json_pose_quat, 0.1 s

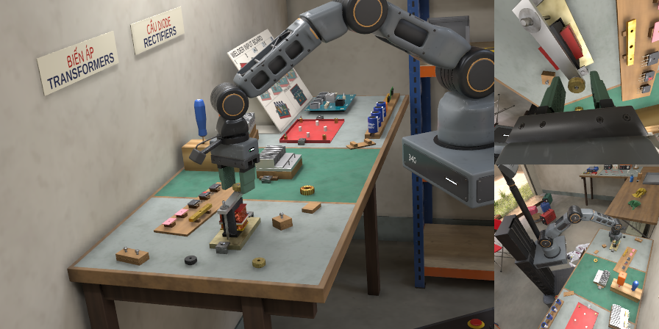R 627 -11 102, 1 0 -100, 58 -81 1, 44. Base. Camera 947 1360 644, -23 -91 -33, -95 28 -10
{"arm": {"position": [0.627, -0.011, 0.102], "rotation": [0.004, 0.952, 0.307, 0.005], "gripper": 0.044}, "base": [0.000, 0.000, 0.000]}

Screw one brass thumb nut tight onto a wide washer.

{"arm": {"rotation": [0.006, 0.851, 0.525, 0.003], "gripper": 0.048}}
